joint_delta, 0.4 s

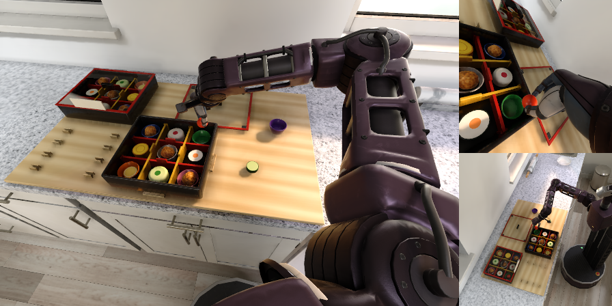R joints 103 55 -111 112 57 -63 73, 532 -203 1019, 0 -1 -100, 100 -9 0, 12, tips 13 22 105, 13 55 105, 5 37 55, -9 35 49, -18 34 44. Torso joints 705. Base. Camera 116 -42 1420, 53 -32 -79, -52 -85 0

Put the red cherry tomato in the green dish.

R475489500496477520508488t501507498i501494498m500500500r500500500l500500500 B500500500
